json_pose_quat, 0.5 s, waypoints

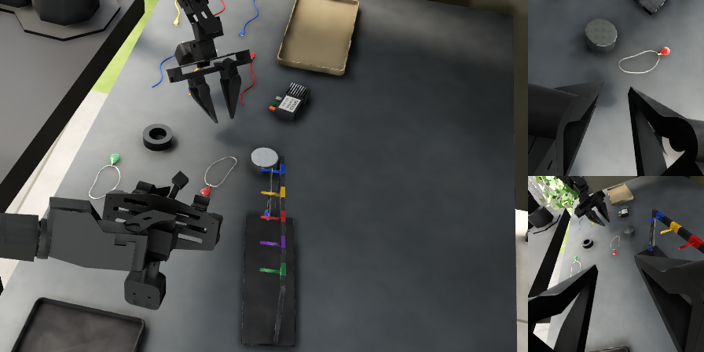R 522 -88 203, -3 87 -50, 100 3 0, 44. L 472 251 55, 43 -47 -77, -72 -70 2, 29. Camera 788 -796 1034, -15 68 -72, 96 28 7
{"right": {"position": [0.522, -0.088, 0.203], "rotation": [0.360, -0.603, -0.622, -0.347], "gripper": 0.044}, "left": {"position": [0.472, 0.251, 0.055], "rotation": [0.140, 0.869, -0.363, 0.307], "gripper": 0.029}}

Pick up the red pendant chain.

{"left": {"position": [0.509, 0.210, 0.018], "rotation": [0.141, 0.869, -0.363, 0.306], "gripper": 0.015}}
